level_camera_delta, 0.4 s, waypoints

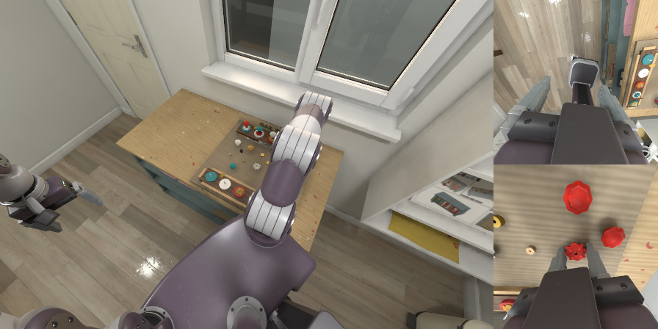R 204 841 448, 0 100 0, 96 0 -29, 40. L -451 486 157, 0 100 0, 74 0 68, 94. Base. Head -43 57. Camera 881, 0 84 54, 100 0 0

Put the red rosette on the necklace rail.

R473466501500500500494 L500500500500500500500 B500500500
